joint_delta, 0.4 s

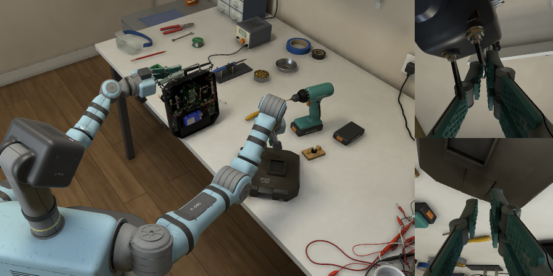R joints 73 28 52 18 -106 -40, 569 -431 105, 38 0 -93, -35 92 -14, 15. L joints 77 -17 32 56 -40 -65, 691 -111 249, 65 -76 -4, 75 64 17, 6. Torso joints 123. Camera -433 -416 1043, 72 13 -68, 18 -98 0

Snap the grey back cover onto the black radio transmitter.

R651506244362480597500 L525502425540515460494
